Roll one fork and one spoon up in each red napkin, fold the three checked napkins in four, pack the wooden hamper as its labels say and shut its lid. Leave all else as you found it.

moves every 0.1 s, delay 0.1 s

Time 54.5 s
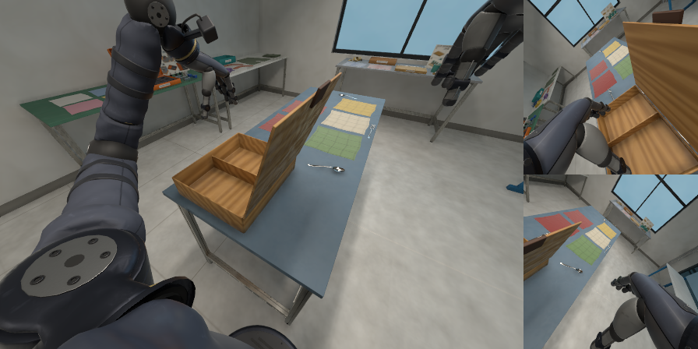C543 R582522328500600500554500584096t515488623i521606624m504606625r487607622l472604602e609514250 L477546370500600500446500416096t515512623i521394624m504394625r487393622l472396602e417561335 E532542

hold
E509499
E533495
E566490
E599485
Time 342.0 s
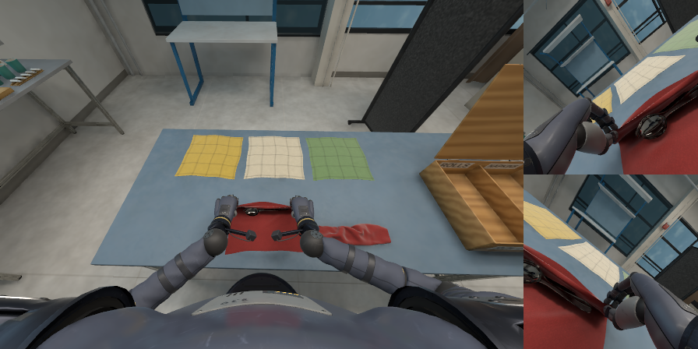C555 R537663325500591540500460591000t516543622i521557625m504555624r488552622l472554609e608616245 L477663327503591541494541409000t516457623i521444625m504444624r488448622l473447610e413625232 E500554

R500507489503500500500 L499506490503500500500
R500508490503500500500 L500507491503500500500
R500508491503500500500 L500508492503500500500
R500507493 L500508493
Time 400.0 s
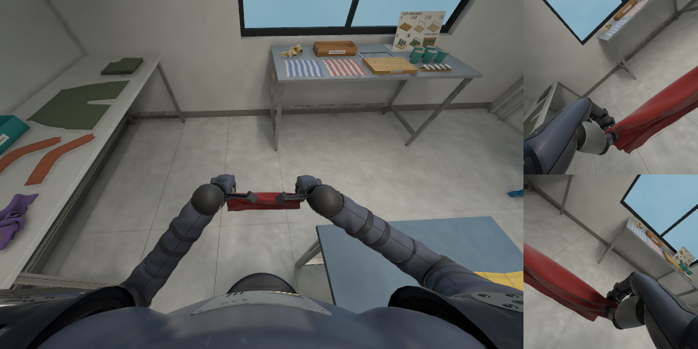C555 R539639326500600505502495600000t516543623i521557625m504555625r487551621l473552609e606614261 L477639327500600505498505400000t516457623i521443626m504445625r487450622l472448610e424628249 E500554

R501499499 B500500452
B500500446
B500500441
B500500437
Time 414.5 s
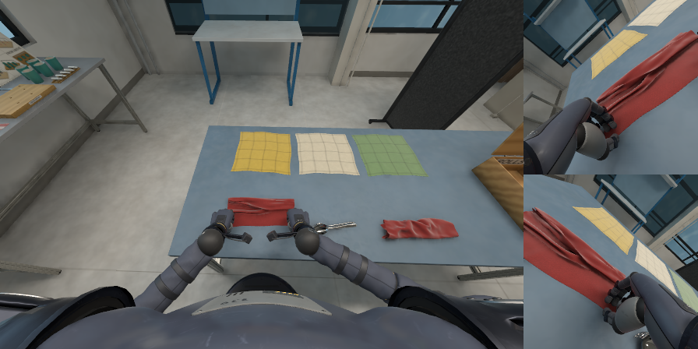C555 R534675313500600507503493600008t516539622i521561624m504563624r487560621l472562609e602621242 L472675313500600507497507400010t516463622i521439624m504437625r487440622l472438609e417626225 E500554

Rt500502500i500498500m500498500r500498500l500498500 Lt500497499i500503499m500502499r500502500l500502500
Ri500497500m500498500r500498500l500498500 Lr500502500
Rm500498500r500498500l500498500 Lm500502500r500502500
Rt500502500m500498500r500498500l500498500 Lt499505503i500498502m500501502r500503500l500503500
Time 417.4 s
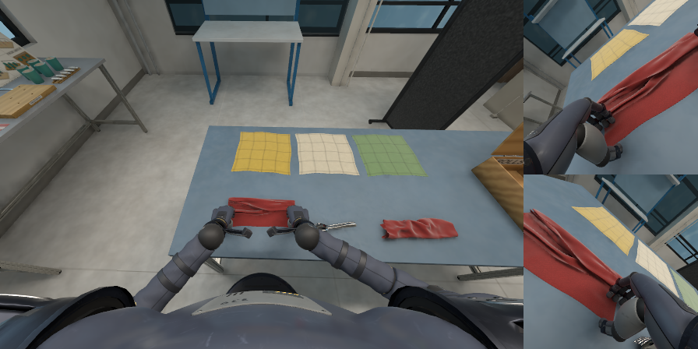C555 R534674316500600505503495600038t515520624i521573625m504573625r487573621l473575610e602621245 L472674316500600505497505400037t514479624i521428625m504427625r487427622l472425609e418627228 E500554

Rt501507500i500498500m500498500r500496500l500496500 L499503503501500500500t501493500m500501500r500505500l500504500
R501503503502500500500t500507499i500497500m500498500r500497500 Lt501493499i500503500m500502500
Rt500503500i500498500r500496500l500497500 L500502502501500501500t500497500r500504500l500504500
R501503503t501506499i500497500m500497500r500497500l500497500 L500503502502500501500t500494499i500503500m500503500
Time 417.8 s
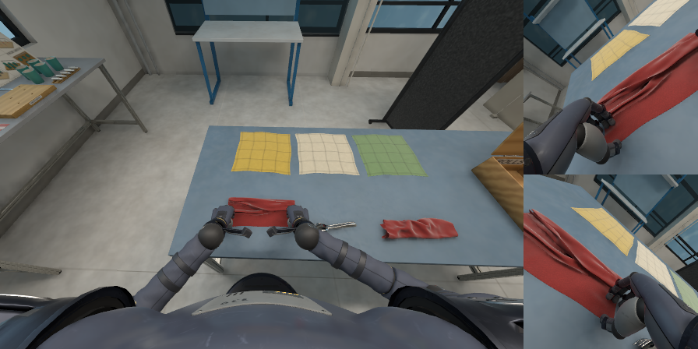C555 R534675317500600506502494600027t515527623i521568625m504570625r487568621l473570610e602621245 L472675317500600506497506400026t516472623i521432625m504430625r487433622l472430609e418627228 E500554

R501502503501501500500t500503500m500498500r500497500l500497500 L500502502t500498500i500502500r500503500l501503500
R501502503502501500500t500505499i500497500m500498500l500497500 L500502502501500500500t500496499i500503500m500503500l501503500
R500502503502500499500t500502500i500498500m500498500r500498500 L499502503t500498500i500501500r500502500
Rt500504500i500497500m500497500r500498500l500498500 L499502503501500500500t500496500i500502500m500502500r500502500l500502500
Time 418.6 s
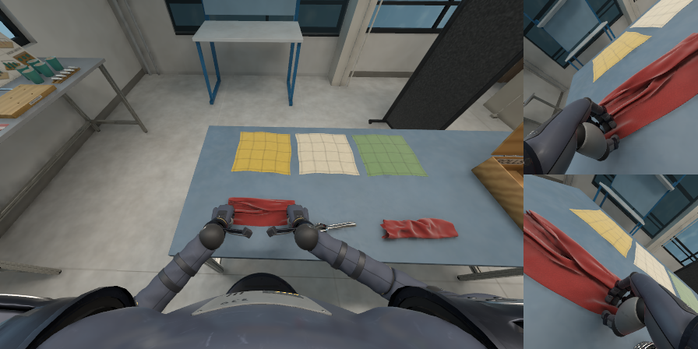C555 R534675318500600509503491600015t515534622i521562624m504565624r487562621l472564610e601621245 L472675318500600509498509400012t515464622i521439624m504435625r487438622l473437609e419627228 E500554

R501501503t500503500i500498500m500498500 L500501502t500498500m500502500l500502500
Rt500504499i500497499m500498500r500498500l500498500 L500500502t500498500i500502500r500501500
R500501502t500503499m500498499l500497500 L500500502t500498500m500502500r500502500l500502500
Ri500498500m500498500 Lt500498500i500502500l500502500
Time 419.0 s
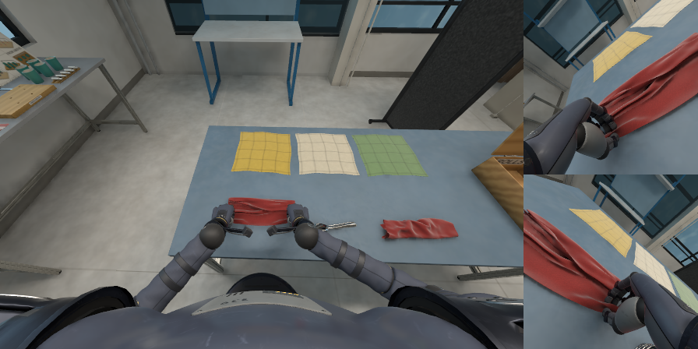C555 R534675319500600509503491600009t516537622i521560624m504563624r487560621l472562610e601621245 L472675319500600509498509400008t516462622i521440624m504438625r487440622l473439609e419627228 E500554

R500500501r500499500 Lt500498500i500502500m500502500r500502500
Rt500501500 Li500502500m500502500r500502500l500502500
Rt500502500i500499500m500499500r500499500l500499500 Lt500498500i500502500m500502500r500502500
Ri500499500r500499500 Lt500498500i500502500m500502500r500502500l500502500
Rt500502500i500498500m500498500r500498500 Lt500498499r500502500l500502500
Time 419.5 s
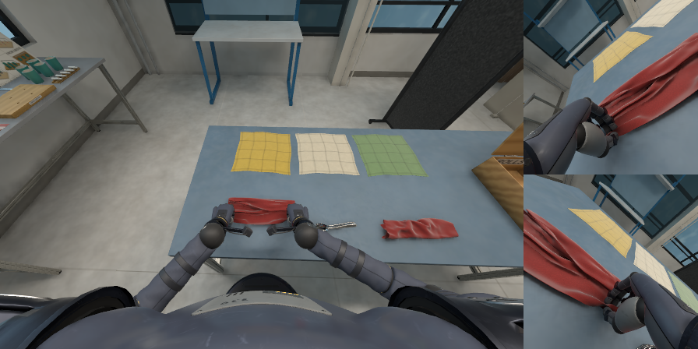C555 R534675319500600509503491600005t516540622i521558624m504561624r487558621l472560610e601621245 L472675319500600509498509400002t516459622i521443624m504441625r487444622l472442609e419627228 E500554

Rl500499500 Lt500498499i500502499m500502499r500502500l500502500
Rt500502500m500498500r500498500l500498500 Lt500497499i500503499
Ri500498499m500498500
R500501501t500502500 Lm500501500
Rr500499500l501499500
Ri500498500m500499500
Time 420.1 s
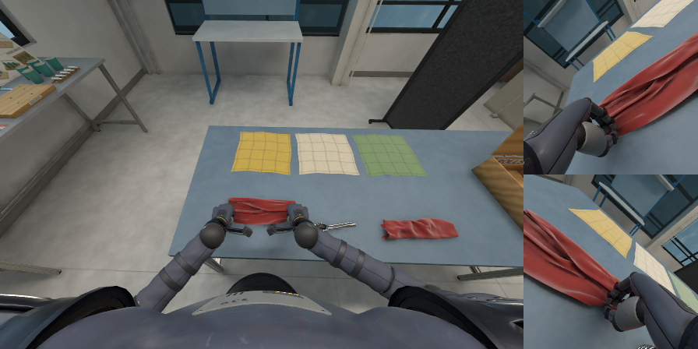C555 R534675319500600509503491600000t516542622i521556624m504558625r487555621l472557610e601621245 L472675319500600509498509400000t516458622i521444624m504443624r487446622l472444609e419627228 E500554

Rt500503499r500499500l500499500 Lr500501500l500501500
Rr500499500l500499500
Rt500504499i499497499m500498499r500498500l500499500
R500495500t501506498i499496498 L500495501t500495499i500504499m500501500
R500487501m500498499 L500487503
R500480502499500500500l500499500 L500480504499500500500t500494498m500502499
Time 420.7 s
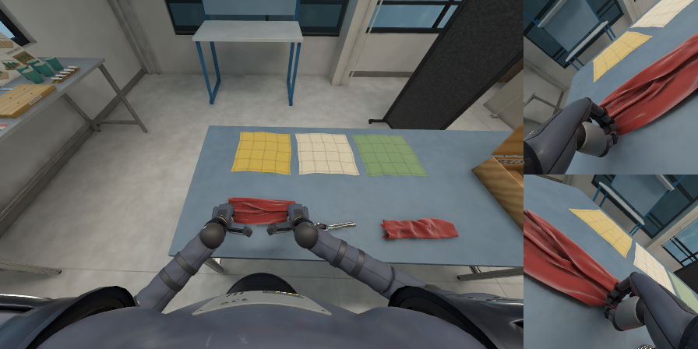C555 R534674319500600509503491600000t515542622i521556624m504557624r487553621l473556610e601621245 L472674319500600509498509400000t516458622i521444625m504443624r487447622l472445609e419627228 E500554

R500477502i500495499 L500477505i499506498r500501500l500501500
R500475503499500500500m500499500 L500475507499501500500e496500514
R500473504 L500473507m500502500e497500516
R500471507 L500471509500500500500t501494498e500501515
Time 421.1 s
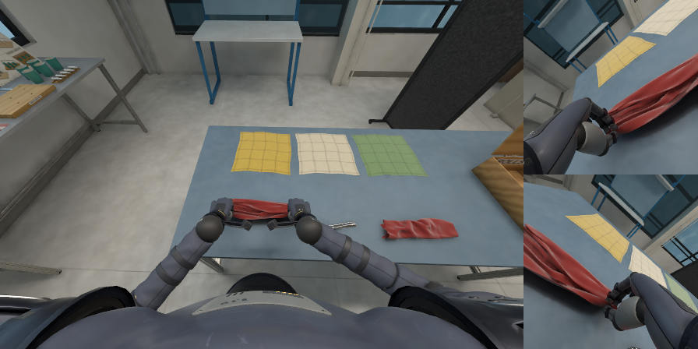C555 R534665320500600508503492600000t516543622i521556625m504556624r487553621l472555610e602620247 L472665321500600508497508400000t515457622i521444625m504444624r487448622l472446609e418627232 E500554

R500470508501500500500t501506498m500499500 L500470510e503501516
R500468511 L500468512501500500500e503501518
R501468514502500500500i500495498 L500467514502500500500m500502499e504501520
R500467516l500499500 L500467516502500500500e505501523
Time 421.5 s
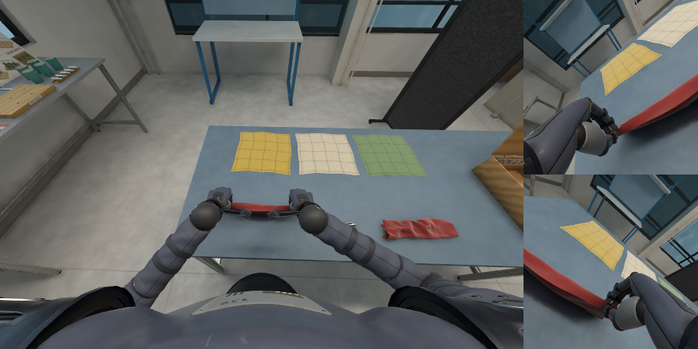C555 R534652323500600509503491600000t515543622i521556625m504556624r487553621l472555610e602619252 L472652326500600509497509400000t515458622i521444625m504444625r487448622l472446609e419627239 E500554

R500467517502500500500m500498499r500499500 L500467517502500500500e506500526
R501466519502500500500 L500466517502500500500e506499528
R501466519502500500500 L500466518502500500500
R500466519502500499500m500499500e495492526 L500466518502500500500
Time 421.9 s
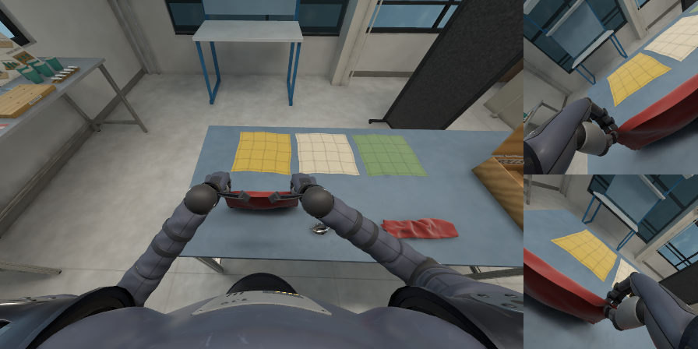C555 R535639330500599512503488599000t516543622i521556625m504555624r487552621l472554610e600618261 L473639332500599512497512401000t515458622i521444625m504444624r487448622l472446609e421627250 E500554

R500467518502500499500e495491526 L500467517502500500500
R500467518502500500500 L500468517502500500500
R500468517502500500500 L500468517502500500500
R501470517502500500500 L500469517502500500500
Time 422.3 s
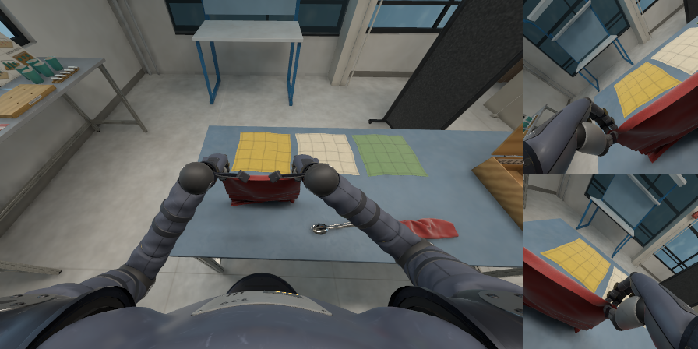C555 R535623339501599515503485599000t516543622i521556625m504555624r487552621l472554610e598614272 L473623340501599515497515401000t515457622i521444625m504444624r487448622l472446609e425625262 E500554

R501471516502500500500 L500470516502500500500
R501472516502500500500 L500472516502500500500
R500474515502500500500 L500474515502500500500
R500476514502500500500 L500476514502500500500
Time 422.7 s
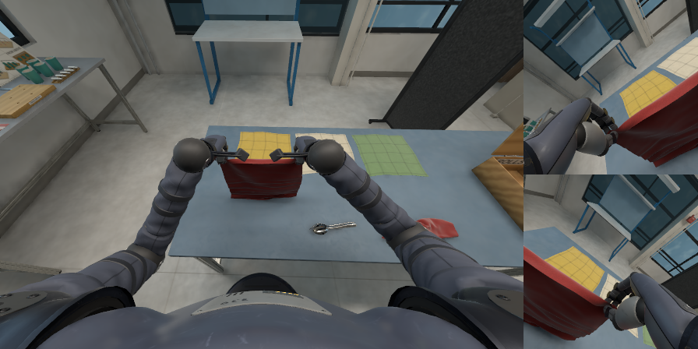C555 R535610346501598518503482598000t516543622i521556625m504555624r487552621l472554610e595610281 L473610348501598518497518402000t515457622i521444625m504444624r487448622l472446609e429621274 E500554

R500478513502500500500 L500477513
R501480512 L500480512501500500500
R501482510501500500500e498489513 L500483511502500500500
R500488507 L500489507
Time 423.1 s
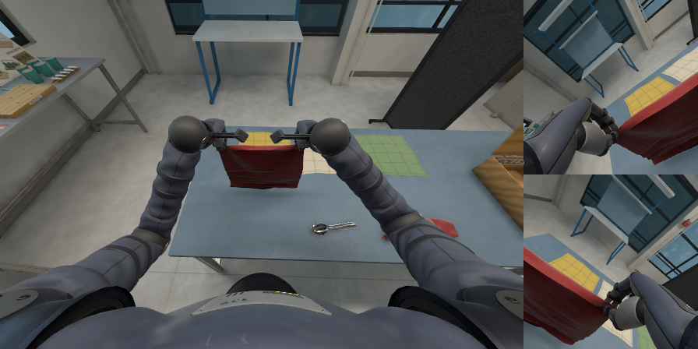C555 R535601352501598520503480598000t516543622i521556625m504555624r487552621l472554610e592606288 L473600353501598520497520402000t515457622i521444625m504444624r487448622l472446609e431617283 E500554

L500495502
hold
hold
L500500500
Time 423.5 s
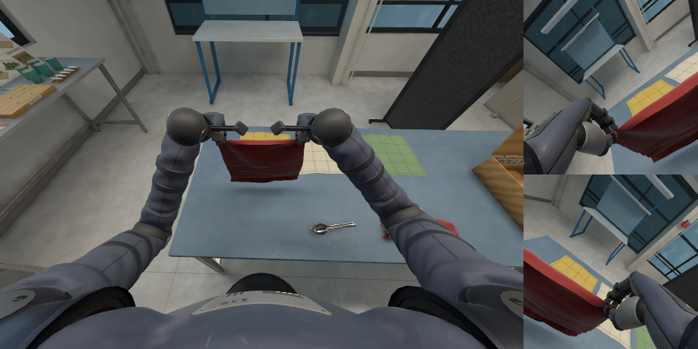C555 R535598354501598520503479598000t516543622i521556625m504555624r487552621l472554610e592604290 L473598355501598521497521402000t515457622i521444625m504444624r487448622l472446609e432615286 E500554

hold
hold
R500504501 L500504501
R500510504 L500510504
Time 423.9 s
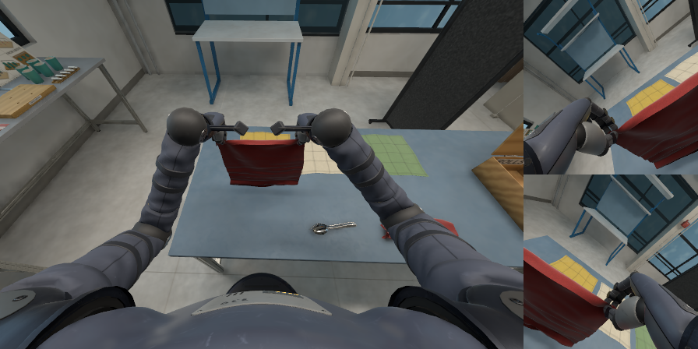C555 R535598354501598521503479598000t516543622i521556625m504555624r487552621l472554610e592604290 L473598355501598521497521402000t515457622i521444625m504444624r487448622l472446609e432615286 E500554

R500515505 L500515505
R500517505 L500517505
R500518503 L500519503
R500519501 L500519501
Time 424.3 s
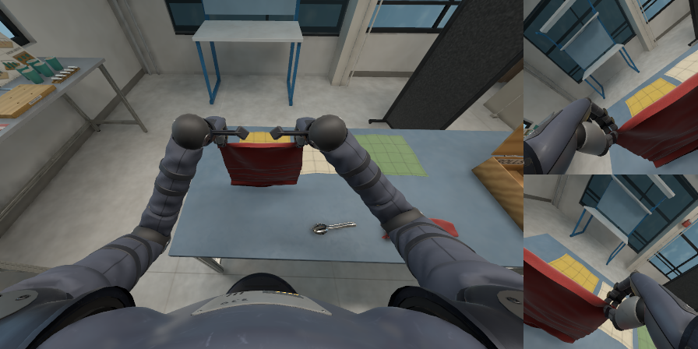C555 R535603356501598521503479598000t516543622i521556625m504555624r487552621l472554610e592606288 L473603357501598521497521402000t515457622i521444625m504444624r487448622l472446609e431617283 E500554

R500519498501500500500 L500519498
R500521494 L500520494501500500500
R500521489501500500500 L499521489
R500520484502500500500 L500521484501500500500
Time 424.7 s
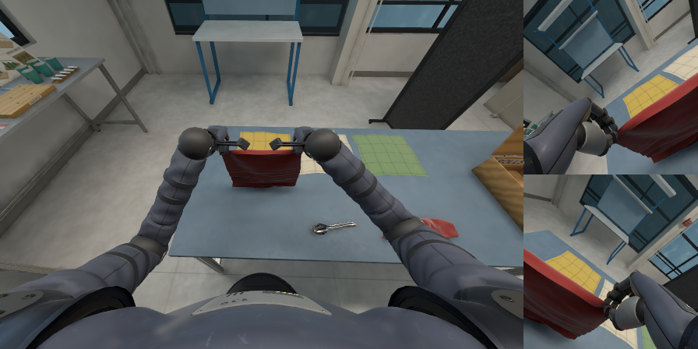C555 R535612355501598521503479598000t516543622i521556625m504555624r487552621l472554610e594609282 L473612357501598521497521402000t515457622i521444625m504444624r487448622l472446609e429621276 E500554

R500521480 L500521480
R500522477501500500500 L500522477501500500500e489509471
R500522476501500500500 L499522476e488508469
R499522475 L499522475501500500500e490507468
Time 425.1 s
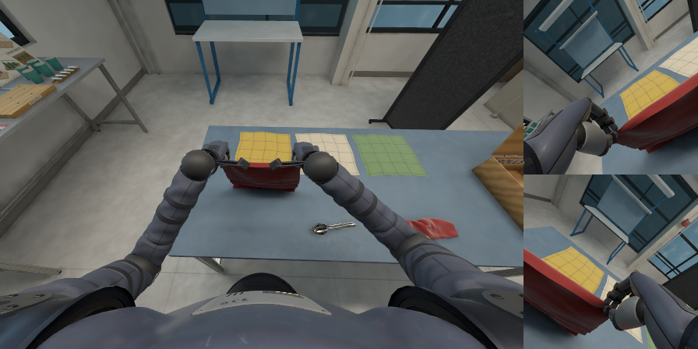C555 R535621347501597523503477597000t516543622i521556625m504555624r487552621l472554610e597614273 L473621349500597523497523403000t515457622i521444625m504444624r487448622l472446609e426625265 E500554

R499522476501500500500 L499522476501500500500e491506467
R500523477 L500523477501500500500e491504468
R500523477501500500500 L500523477
R500523477e509502478 L500523477501500500500
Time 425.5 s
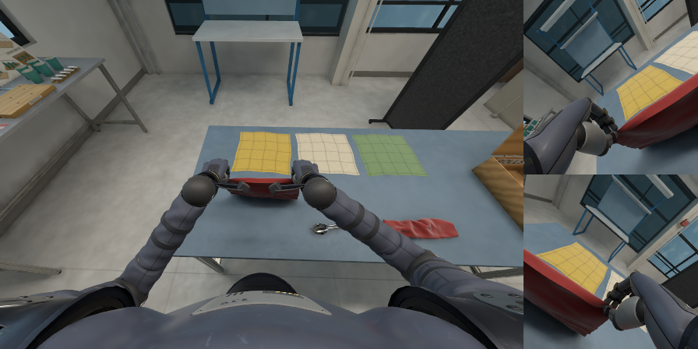C555 R535630338501597524503476597000t516543622i521556625m504555624r487552621l472554610e600617263 L472629340501597524497524403000t515457622i521444625m504444624r487448622l472446609e422627251 E500554

R499522477501500500500 L500522477
R500522477 L499522477501500500500
R499522476 L499522477
R499522476501500500500 L500522476501500500500
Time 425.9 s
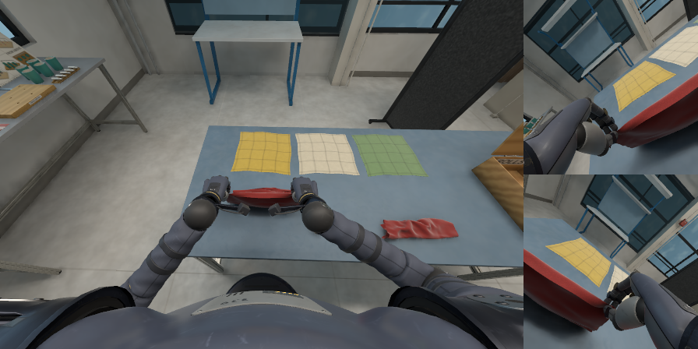C555 R535641327501597526503474597000t516543622i521556625m504555624r487552621l472554610e603618253 L472640329501597526497526403000t515457622i521444625m504444624r487448622l472446609e418627237 E500554

R500521477 L500521476
R500521477501500500500 L500521477501500500500
R500520477e505498481 L499521477e494492474
R500520477501500500500e505498483 L499520477501500500500e494492475
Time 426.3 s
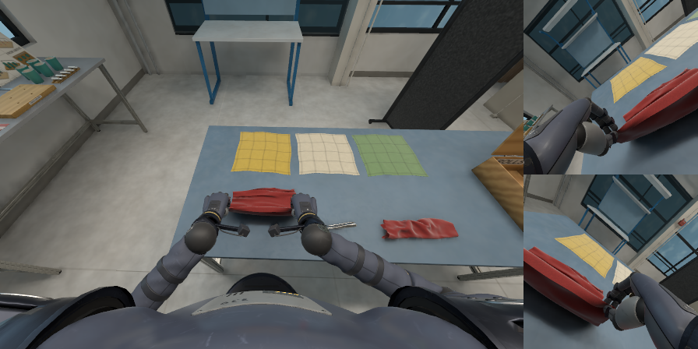C555 R534650317501596527503473596000t516543622i521556625m504555624r487552621l472554610e605619242 L472649319501596527497527404000t515457622i521444625m504444624r487448622l472446609e416625224 E500554

R499519478 L500519478e496492476
R500519479501500500500 L500519479501500500500e498492477
R500518480 L500518480e499492478
R500517481501500500500 L500517480501500500500e500492479
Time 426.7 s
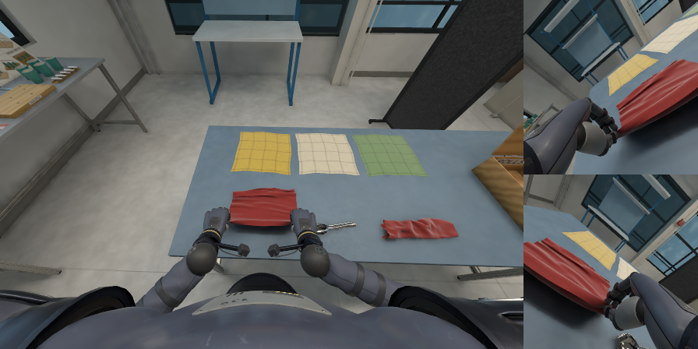C555 R534658308501596529503471596000t516543622i521556625m504555624r487552621l472554610e607618235 L472658309501596528497528404000t515457622i521444625m504445624r487448622l472446609e414621214 E500554

R499516481 L499515481e500492481
R499515482 L499515482501500500500e500493483
R500514483501500500500 L499514484e501493485
R500512485 L500513485e502493486
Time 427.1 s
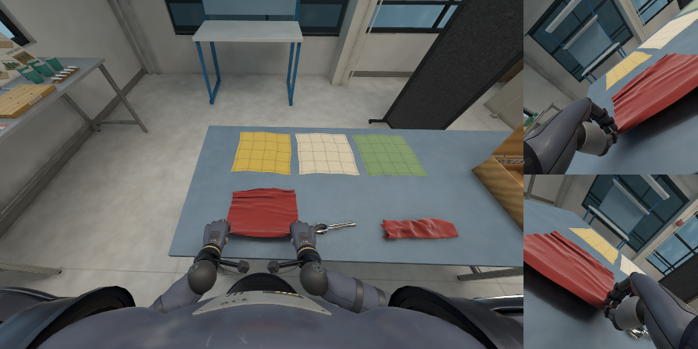C555 R534665300501596530503470595000t516543622i521556625m504555624r487552621l472554610e607617229 L471664301501595530497530405000t515457622i521444625m504445624r487448622l472446609e413618206 E500554

R500511486 L500511486e502494487
R500510488 L500510487501500500500e502495489
R500507491 L500507491
R500503496 L500503497
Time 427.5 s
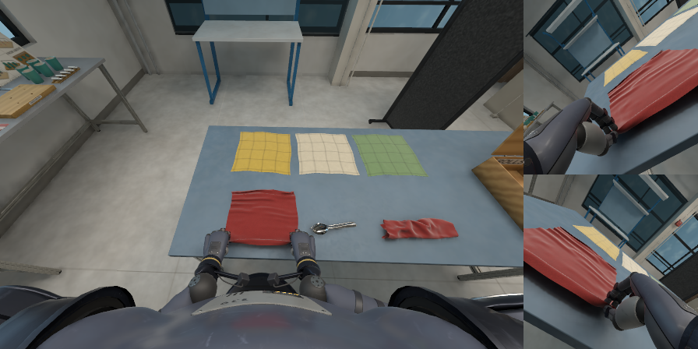C555 R534670294501595530503470595000t516543622i521556625m504555624r487552621l472554610e607616225 L471670295501595531497531405000t515457622i521444625m504445624r487448622l472446609e414615200 E500554

hold
hold
L500500500
hold
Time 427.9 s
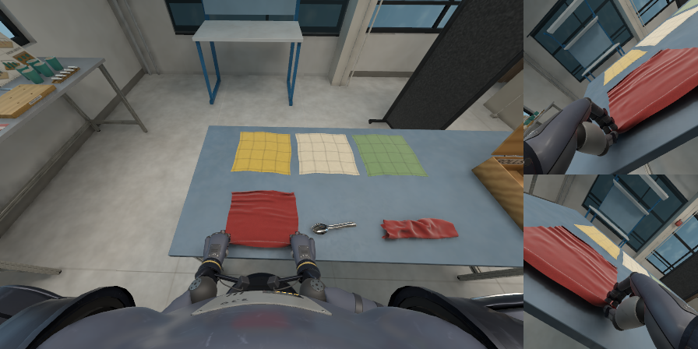C555 R534671292501595530503470595000t516543622i521556625m504555624r487552621l472554610e607616224 L471671294501595531497531405000t515457622i521444625m504445624r487448622l472446609e414615199 E500554

R500500500 L500500499
R500502498499500500500 L500502498498500500500
R500504497497500500500 L500503497496500500500
R500505495495500500500 L500504496495500500500
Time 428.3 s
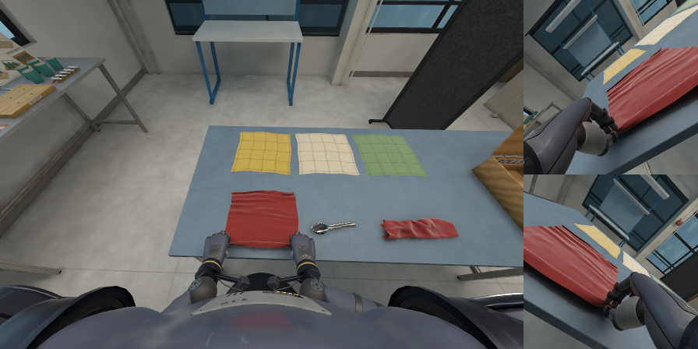C555 R534671292501596529503471596000t516543622i521556625m504555624r487552621l472554610e607616224 L471671293501596529497529404000t515457622i521444625m504445624r487448622l472446609e414615199 E500554

R500504495495500500500 L500505495495500500500
R500504495495500500500 L500505495495500500500
R500504496495500500500 L500504496496500500500
R500502498495500500500t500501499i499498499m500501500r500503500l500503500
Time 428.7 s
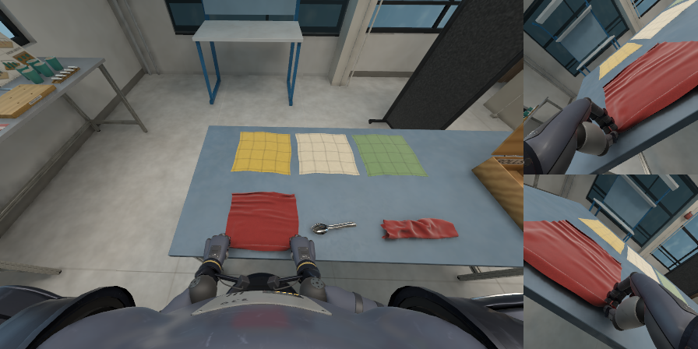C555 R534673290501598522503478597000t516543622i521556625m504555624r487552621l472554610e607616224 L471673291501598522497522402000t515457622i521444625m504445624r487448622l472446609e414615200 E500554

R500500498495500500500t500493501i500503500m500505500r500508500l499508500 L500500500499500500500
R500499498496500500500t499483502i500512501m500513501r500513500l500515500 L500500500
R500497498496500500500t500489502i500507501m500507501r500509500l500508500
R503492497495500500500t500487502i500511501m500510501r500511500l501509500
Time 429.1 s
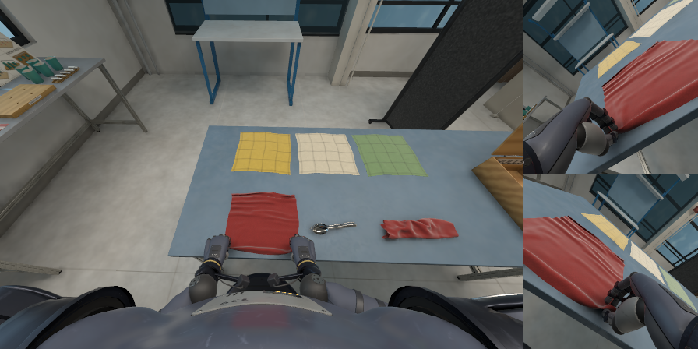C555 R534674288501599516503484599010t515536623i521560625m504561625r487559621l472562610e607617225 L471674291501598521497521402000t515457622i521444625m504445624r487448622l472446609e413615201 E500554

R506486497495500500500t500495501i500504500m500504500r500506500
R509483498495500500500t500494500i500506500m500506500r500507500l500507500
R511483500495500500500
R514483506496500500500t500497500
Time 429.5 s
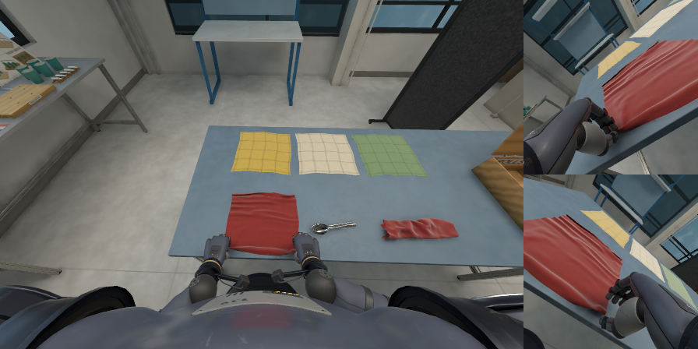C555 R537668287500600508503492600031t515524625i521570626m504570625r487571621l472573610e610615226 L471674291501598521497521402000t515457622i521444625m504445624r487448622l472446609e413615201 E500554

R517483513496500500500
R519485519497500500500e517487518
R521487523497500500500
R523491524497499500500
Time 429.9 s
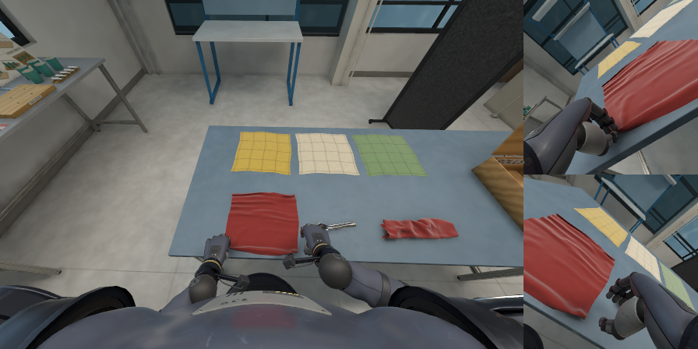C555 R543661292500600503503497600035t515522625i521572626m504572625r487572621l472574610e616610231 L471674291501598521497521402000t515457622i521444625m504445624r487448622l472446609e413615201 E500554

R523495522498498500500
R523498519499496500500
R522499516500495500500
R522499515500495500500
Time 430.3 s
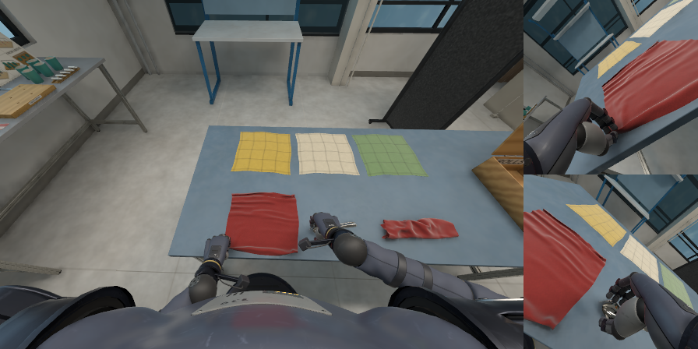C555 R553659301500600500500500600035t515522625i521572626m504572625r487572621l472574610e624602237 L471673291501598521497521402000t515457622i521444625m504445624r487448622l472446609e413615201 E500554

R520500513500495500500
R518500511500496500500
R515500509500497500500
R508499505
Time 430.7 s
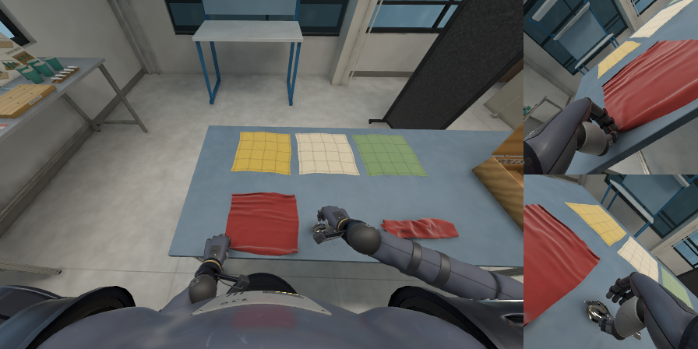C555 R562659306500600500492500600035t515522625i521572626m504572625r487572621l472574610e630593239 L471673291501598521497521402000t515457622i521444625m504445624r487448622l472446609e413615201 E500554

hold
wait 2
Rt500496501i499506501m500495497r500498500
Rt500485502i498517502m501482485r501485493l501495499
Rt500474500i496527500m502473465r502469472l505477488
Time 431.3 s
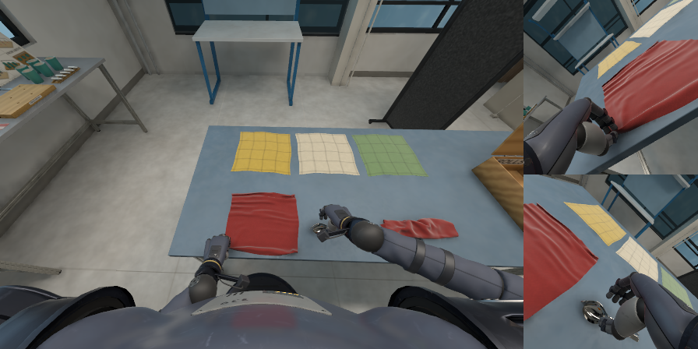C555 R564659308500600500491500600035t515522625i521572626m504572625r487572621l472574610e632591239 L471673291501598521497521402000t515457622i521444625m504445624r487448622l472446609e413615201 E500554

Rt500473497i495526496m501481462r502473458l507465467
Rt500481496m501492469r502487458l505474458
Rm501498487r501498475l501491469
Rm501499494l500500486
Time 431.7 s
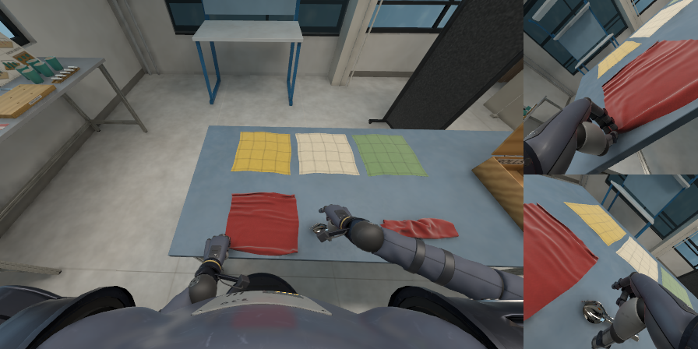C555 R564659308500600500491500600066t515491624i516601625m506544582r490540578l479538577e632591239 L471673291501598521497521402000t515457622i521444625m504445624r487448622l472446609e413615201 E500554

Rm500500496r500501497
Rr500500498l501500498
Rl501500498
hold
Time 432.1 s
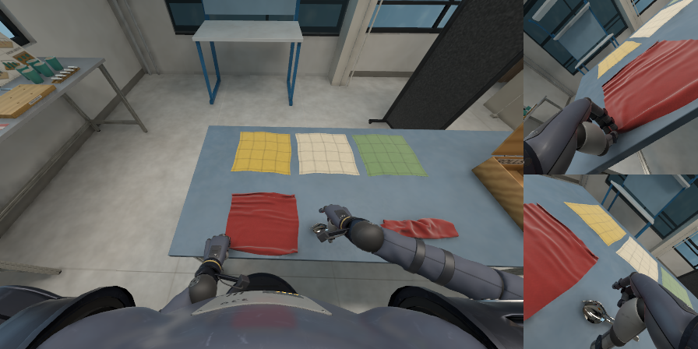C555 R564659308500600500491500600070t515488623i515601625m506543575r490541567l479538563e632591239 L471673291501598521497521402000t515457622i521444625m504445624r487448622l472446609e413615201 E500554

Rl500500498
hold
hold
Rl500501499
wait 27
R503504501t500504502i499500500
R506507502t500511502i500496501
R508509502i500496500
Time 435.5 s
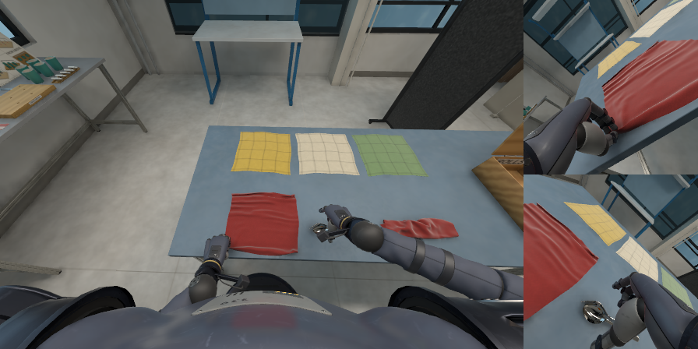C555 R564659308500600500491500600069t515488623i515601625m506544574r490540566l479539560e632591239 L471673291501598521497521402000t515457622i521444625m504445624r487448622l472446609e413615201 E500554

R509510503t500510500i500493500
R511512503t500508497i500490495
R512512503500499500500t500505498i500489491
R511512503t501507494i501488485
